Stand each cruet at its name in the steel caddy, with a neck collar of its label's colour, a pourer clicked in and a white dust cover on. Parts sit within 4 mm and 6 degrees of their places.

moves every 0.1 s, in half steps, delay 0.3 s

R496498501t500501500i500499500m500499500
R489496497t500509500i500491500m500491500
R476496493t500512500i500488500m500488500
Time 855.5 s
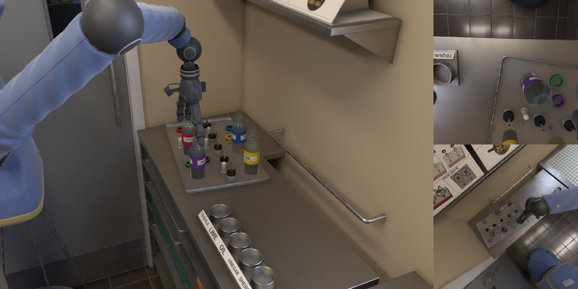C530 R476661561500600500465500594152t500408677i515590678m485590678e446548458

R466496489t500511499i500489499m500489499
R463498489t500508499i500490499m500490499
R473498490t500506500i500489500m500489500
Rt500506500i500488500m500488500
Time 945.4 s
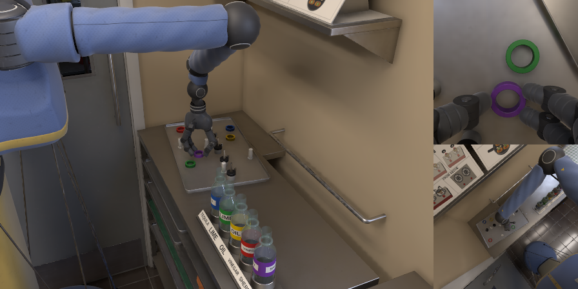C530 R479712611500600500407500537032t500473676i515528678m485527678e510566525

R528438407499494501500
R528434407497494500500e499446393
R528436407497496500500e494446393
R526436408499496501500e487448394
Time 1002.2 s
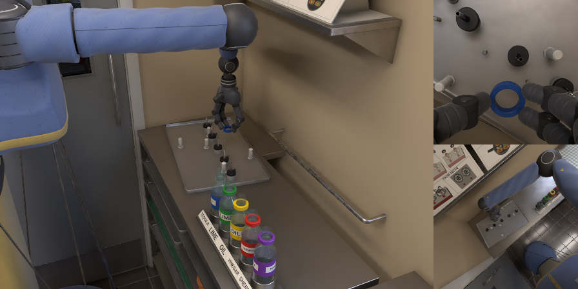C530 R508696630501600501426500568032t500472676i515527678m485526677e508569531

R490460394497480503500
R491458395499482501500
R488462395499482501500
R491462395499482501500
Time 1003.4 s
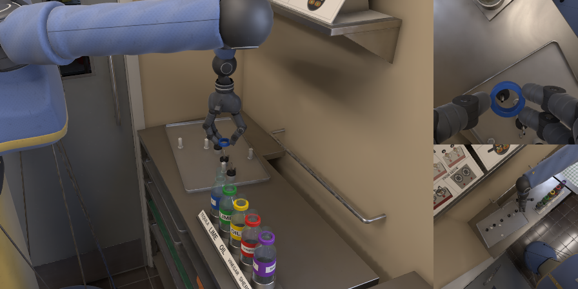C530 R503673563501600501406500533032t500472676i515527678m485526677e509548465

R488484393497482500500
R491488401499484501500e453498397
R491492415499486501500
R493494434
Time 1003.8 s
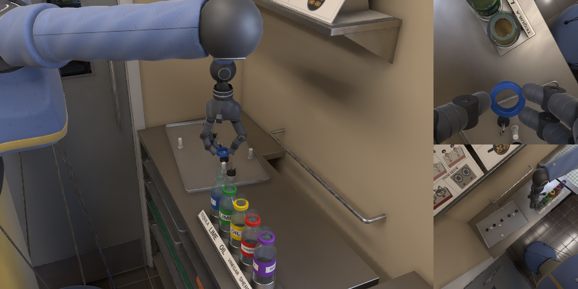C530 R502669540501600501402500521032t500472676i515527678m485526677e502546441

R494496452497496500500
R496496476
R496498493
hold
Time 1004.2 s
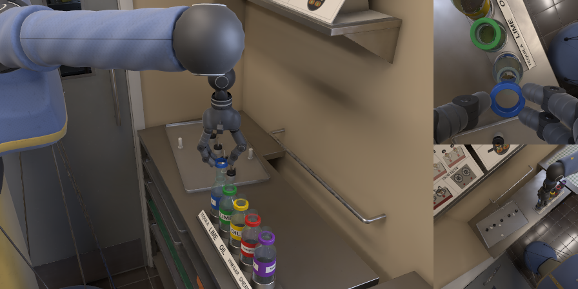C530 R501668523500600501401500513032t500472676i515527678m485526677e493546423

Rt500511497i500490497
hold
hold
hold
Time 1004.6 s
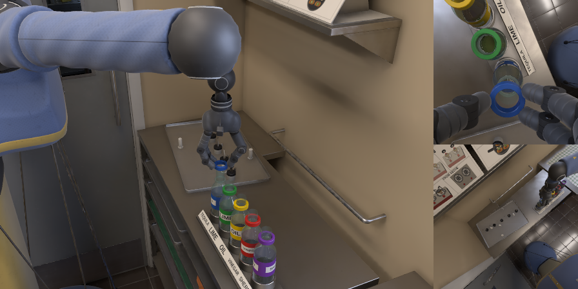C530 R500668521500600500401500512032t500472676i515527678m485526677e491546420

R497496503
hold
hold
hold
R494498503499500499500
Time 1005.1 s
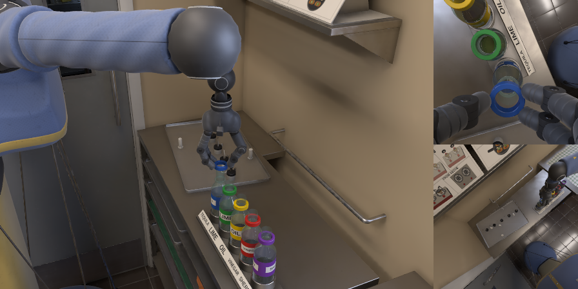C530 R500668521500600500401500512032t500472676i515527678m485526677e491546420

R493498504497500497500
R493500507496500499500
R494502506
R497506503499500499500
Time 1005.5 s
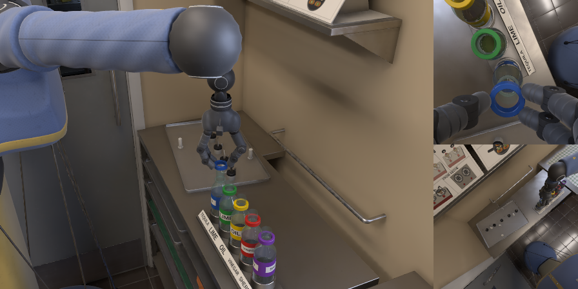C530 R500668521501600499401501512032t500472676i515527678m485526677e491546420

R497508500
R497508500
R497508503
R497508503
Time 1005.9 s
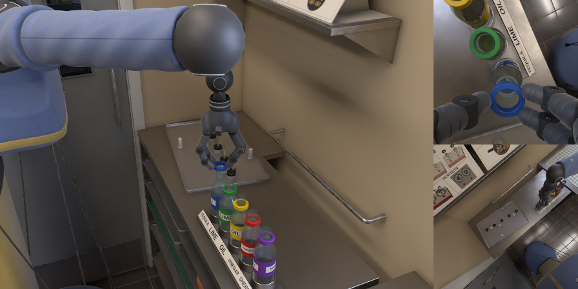C530 R500669521501600497401502512032t500472676i515527678m485526677e493546423

R496508501
R497510500
R497510500
R496508501
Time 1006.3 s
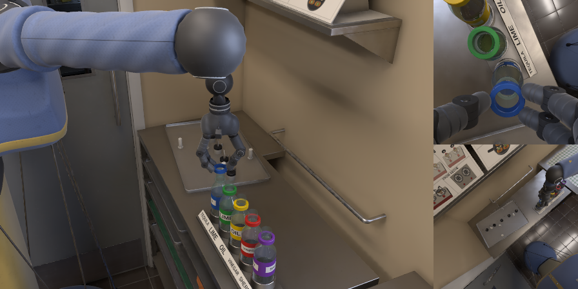C530 R500672521501600498401502512032t500472676i515527678m485526677e493547423

R496508501
R497508503
R499508501
R497508500
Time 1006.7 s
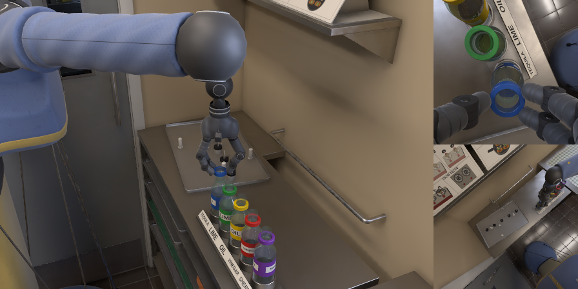C530 R500674521501600498401502512032t500472676i515527678m485526677e493549424

R496510501
R496508501
R496506501e499502496
R497504500
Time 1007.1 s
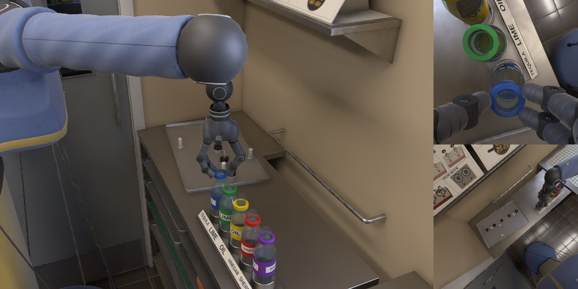C530 R500677521501600498401502512032t500472676i515527678m485526677e494550424

R497504503
R497504503
hold
hold
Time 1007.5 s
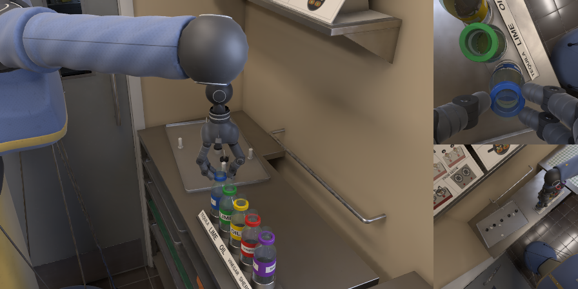C530 R500678521501600498401502512032t500472676i515527678m485526677e494551424

hold
R497496500t500508498i500493498m500495499
Rt500503499i500498499m500498499
Rt500499500i500501500m500501500
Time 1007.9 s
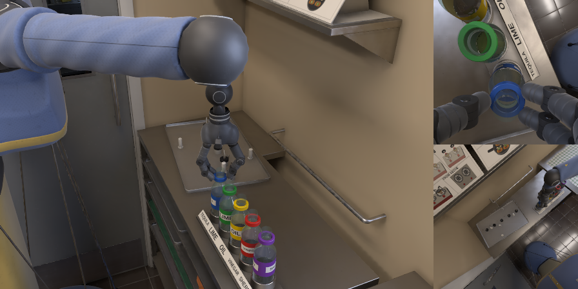C530 R500679521501600498401502512032t500472676i515527678m485526677e494551425

Rt500498500i500502500m500502500
R497496503t500497500i500503500m500503500
Rt500496500i500504500m500504500
Rt500495500i500505500m500506500
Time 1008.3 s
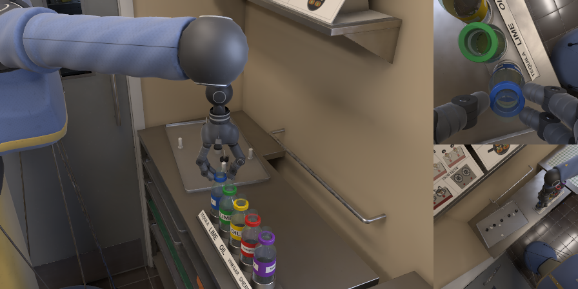C530 R500679521501600498401502512035t500470676i515528678m485527678e494551424

Rm500505500
Ri500503500m500504500
R497488500t500499500
R497468500
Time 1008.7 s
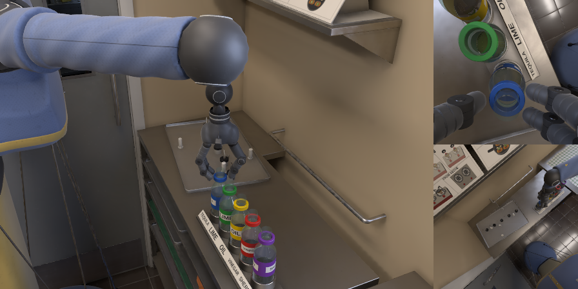C530 R500679521501600498401502512045t500465676i515533678m485532678e494551425

R497454511
R500460534500496500500
R506480559500490500500e524482549
R513514581499486501500
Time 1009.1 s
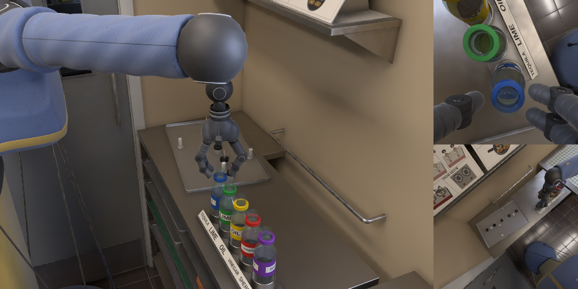C530 R500675521502600498401502512048t500464676i515535678m485535678e494550424

R515540593500486503500
R515552599501486501500t500504499i500497500m500498500
R513552595503484500500t500501500i500501500m500501500
R512552593503484500500t500504500i500497500m500497500e533530592
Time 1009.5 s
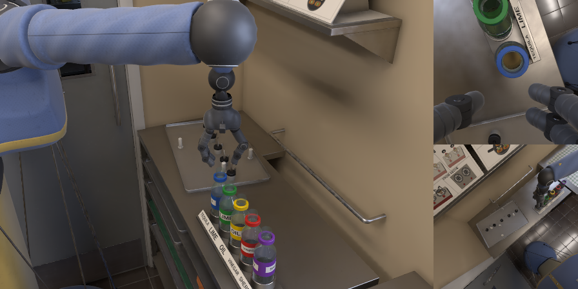C530 R502674534501600497400501505049t500464676i515535678m485535678e499546435

R512550593501486499500t500500501i500499500m500499500
R513550595503486497500t500502500i500498500m500498500
R512552593504484499500t500500501
R513548583503486500500t500503499i500498500m500498500
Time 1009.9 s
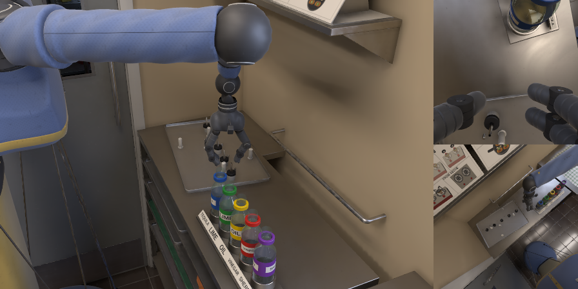C530 R505686554499600498400499494044t500467676i515533678m485533678e507553456

R510538572501490499500t500499500i500499500m500499500
R507528555503494497500t500499500e506520551
R503518537
R500506517
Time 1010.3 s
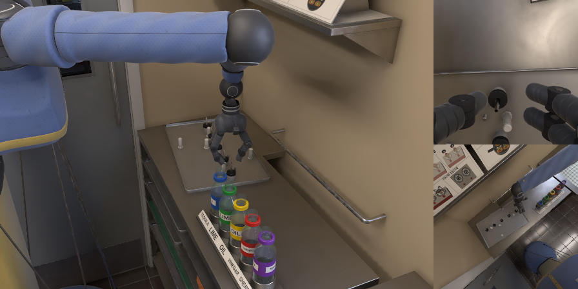C530 R509696573499600499401499484041t500468676i515532678m485532678e512560475

hold
hold
R499498501500500500500
R499498501
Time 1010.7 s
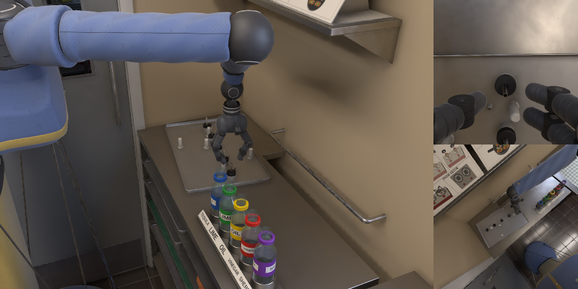C530 R509700579500600500402500482042t500467677i515531678m485532678e513563484

hold
R499502501
R501516501
R503532503
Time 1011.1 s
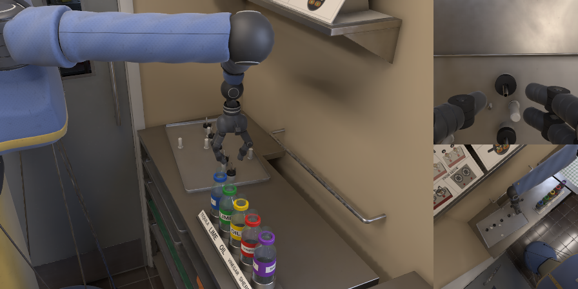C530 R510700579500600500402500482042t500467677i515531678m485532678e513563484

R501542501
R499548501
R497544500
R496536501t500505500i500496501m500496501
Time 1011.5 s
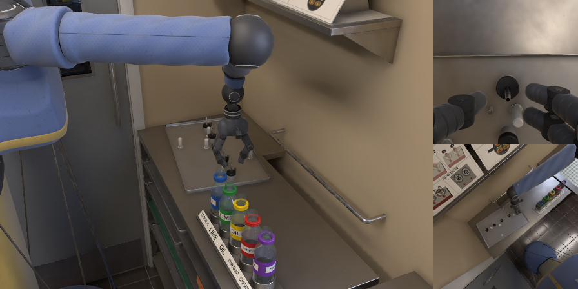C530 R510705580500600500402500482042t500467677i515531678m485532678e513565484

R496526501
R497516503t500505500i500495500m500495500
R499506501t500505500i500494500m500494500
Rt500505500i500494500m500494500
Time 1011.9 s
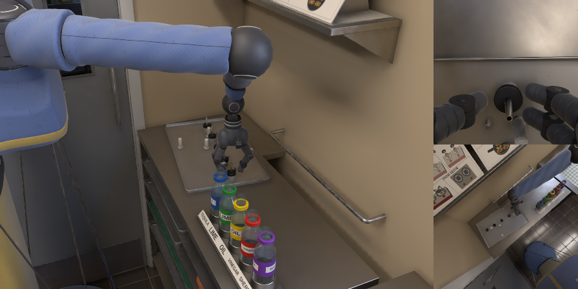C530 R510714580500600500402500482038t500469677i515530678m485530678e513572486

Rt500505500i500494500m500495500
Rt500503499i500497499m500498499
Rt500512496i500491497m500491497
Rt500521491i500484494m500484494
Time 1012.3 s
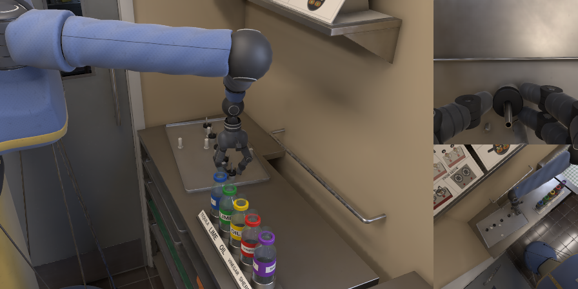C530 R510716580500600500402500482028t500474677i515524679m485524679e513574486

Rt500525489i500480493m500481493
Rm500481493
Ri500479492m500480493
hold
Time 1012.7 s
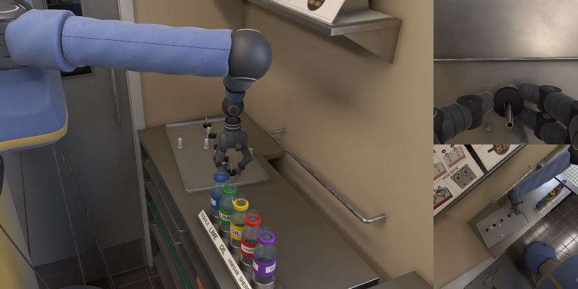C530 R511716580500600500402500482024t500477676i515523678m485523678e513574486

R496488501
R496468501e501476499
R499444493
R503428472
R505422446
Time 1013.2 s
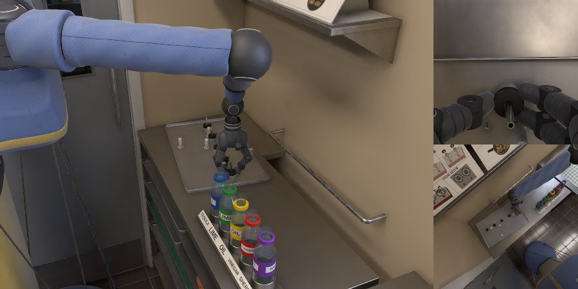C530 R510714580500600500402500482023t500477676i515523678m485523678e513574486

R508422426500498500500
R508426415
R511428412e480452407
R512428414e476452408
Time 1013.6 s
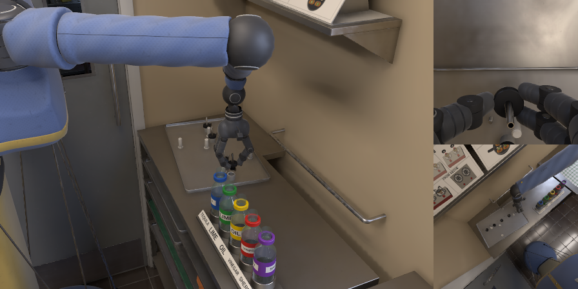C530 R511700572501600500402501482023t500477676i515523678m485523678e512564478

R509428414e471454407
R508430412499498501500
R511430409
R511434409
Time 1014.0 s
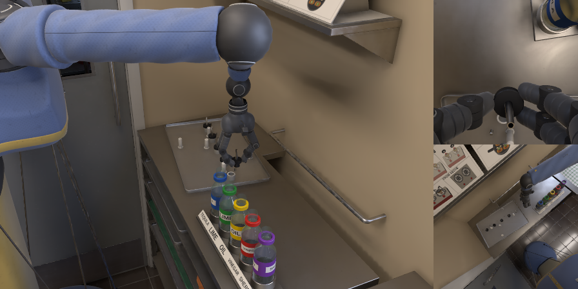C530 R514685553501600501402501481023t500477676i515523678m485523678e508553458

R512438405e454472410
R512444402e450476408
R512452400499498501500e447486411
R512462397e444496411
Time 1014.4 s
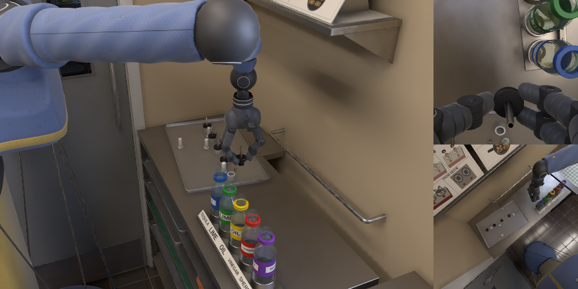C530 R517672534501600501402501480023t500477676i515523678m485523678e500546437

R514468392
R514476392
R512486388497498500500
R514492390e440516427
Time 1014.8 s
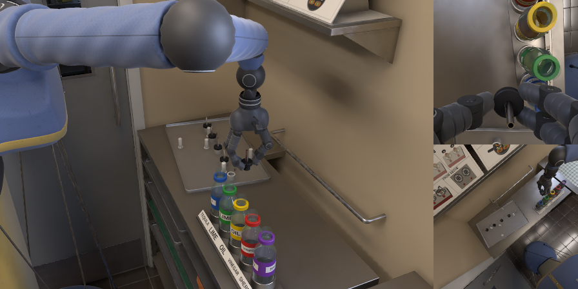C530 R520663512500600501402500479023t500477676i515523678m485523678e488542417

R514500390e440518432
R514506392e440524435
R514510390e439534437
R512508394e443528447
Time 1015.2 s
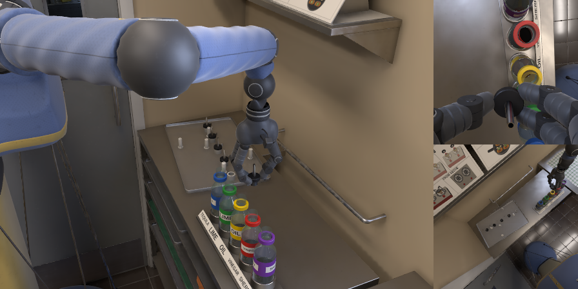C530 R524660489500600501402500478023t500477676i515523678m485523678e475545399

R511508401
R510506419499498499500
R507506436
R504502459
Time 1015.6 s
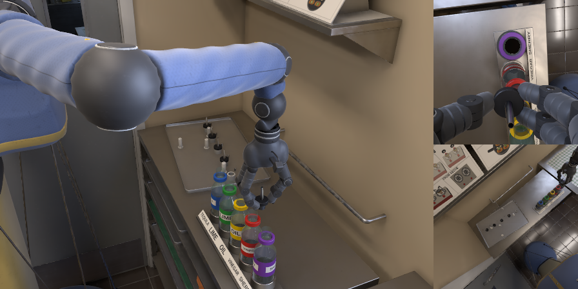C530 R527663466500600501402500478023t500477676i515523678m485523678e462550386

R500500480
hold
hold
hold
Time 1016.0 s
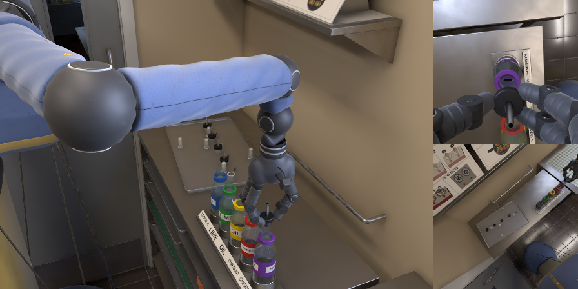C530 R529664453500600501403500477023t500477676i515523678m485523678e454555379

R497496500499500501500
R500496500496500504500
R500500500496500504500
R499502501497500503500
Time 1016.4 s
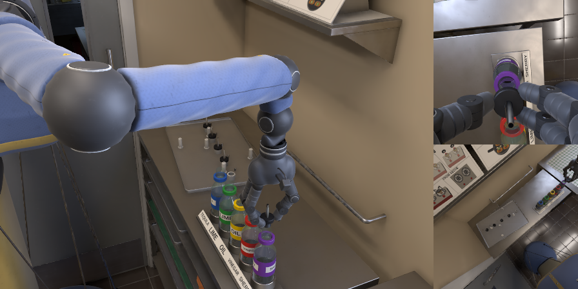C530 R529664453500600500403500478023t500477676i515523678m485523678e454555379

R497504500
R496506501
R496508501
R496508501
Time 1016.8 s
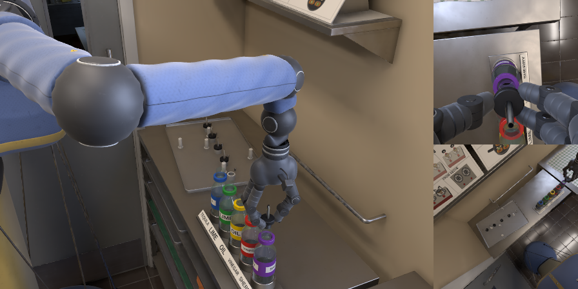C530 R529665453498600498403497477023t500477676i515523678m485523678e456554381

R499508501
R499508501
R496508501
R496508501
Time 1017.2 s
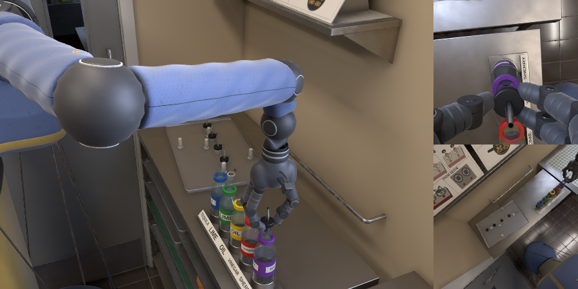C530 R529667453498600498403497478023t500477676i515523678m485523678e457554381

R496508501
R497508503
R497508503
R497508500
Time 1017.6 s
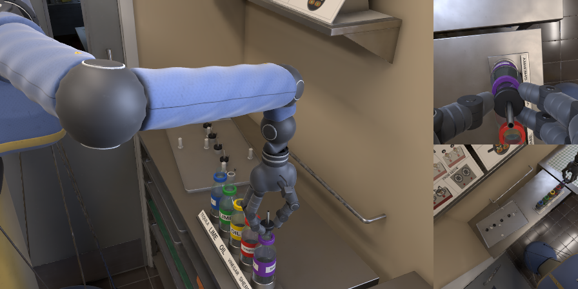C530 R529670453498600498403497478023t500477676i515523678m485523678e457555382

R497508500e504496504
R496510501e504496504
R497512500e504500504
R497514500e501508501
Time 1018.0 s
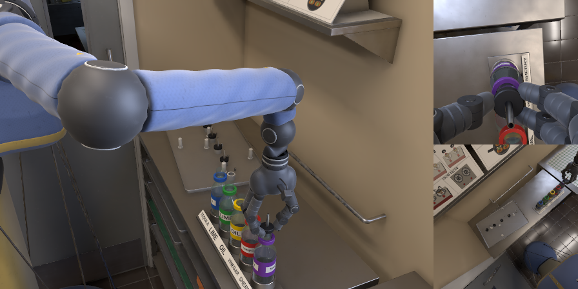C530 R529672453498600498403497478023t500477676i515523678m485523678e457555382

hold
hold
hold
R496504501t500520492i500483494m500483494
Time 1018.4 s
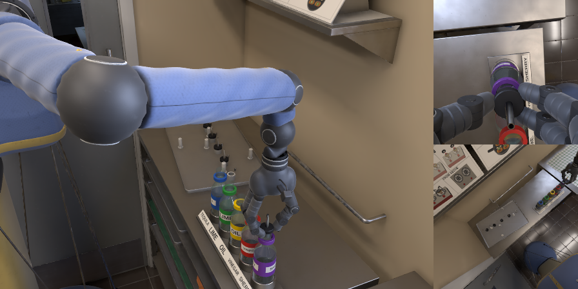C530 R529672453498600498403497478023t500478675i515523678m485523678e458554382

R496498501t500508497i500493498m500493498
R497498500t500499500i500501500m500501500
R496498501t500498500i500501500m500501500
Rt500497500i500502500m500502500
